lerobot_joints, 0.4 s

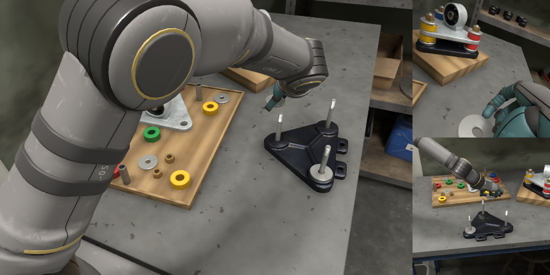R joints 34 33 12 92 45 30 -39, 586 -124 95, 9 40 -91, 97 -22 0, 23, tips 13 14 91, 14 64 92, 5 37 55. Torso joints 530. Base. Camera 12 -246 516, 66 34 -67, 41 -91 -6
{"j1.pos": 33.9, "j2.pos": 32.5, "j3.pos": 11.7, "j4.pos": 91.7, "j5.pos": 45.2, "j6.pos": 30.1, "j7.pos": -39.3, "grip.pos": 29, "thumb_x.pos": 13.3, "thumb_y.pos": 14.1, "thumb_z.pos": 90.7, "index_x.pos": 13.9, "index_y.pos": 63.6, "index_z.pos": 92.0, "middle_x.pos": 5.3, "middle_y.pos": 36.8, "middle_z.pos": 54.7, "t1.pos": 530.4, "forward.pos": 0.0, "left.pos": 0.0, "turn_left.pos": 0.0}

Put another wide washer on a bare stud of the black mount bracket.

{"j1.pos": 30.9, "j2.pos": 40.4, "j3.pos": 1.4, "j4.pos": 74.3, "j5.pos": 39.7, "j6.pos": 33.4, "j7.pos": -23.1, "grip.pos": 11, "thumb_x.pos": 13.3, "thumb_y.pos": 20.1, "thumb_z.pos": 89.8, "index_x.pos": 14.4, "index_y.pos": 56.6, "index_z.pos": 89.8, "middle_x.pos": 5.3, "middle_y.pos": 37.8, "middle_z.pos": 53.7, "t1.pos": 530.4, "forward.pos": -0.1, "left.pos": -0.1, "turn_left.pos": 0.0}
